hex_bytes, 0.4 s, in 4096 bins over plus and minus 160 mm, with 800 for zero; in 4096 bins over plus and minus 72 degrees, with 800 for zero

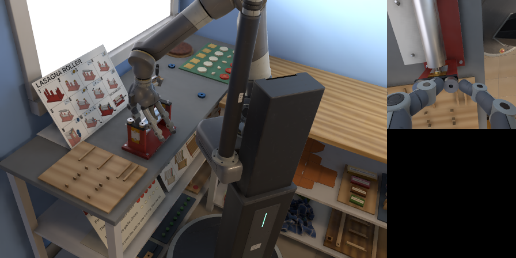R -129 843 1100, -2 100 2, 79 2 -62, 22, tips 0 -24 176, 30 125 157, 0 21 178, -30 125 157. Base. Camera 1870, 5 62 79, 100 -8 0

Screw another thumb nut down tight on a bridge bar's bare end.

7EE7F67FC7FF81AC62F628008327EC8007BF8418007A57E28007E1825800800800
